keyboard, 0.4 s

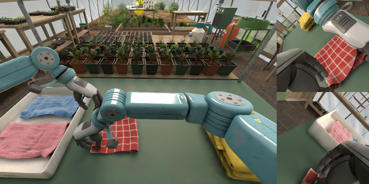R -169 426 206, 0 100 0, -100 0 0, 17, tips 15 31 124, 21 63 126, 4 63 125. L -196 359 328, -7 100 0, -100 -7 0, 24, tips 15 -27 124, 21 -66 125, 4 -67 125. Base. Head 0 40. Camera 451, 0 64 77, 100 0 0

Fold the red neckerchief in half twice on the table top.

R> a1 f1 w6 L> x1
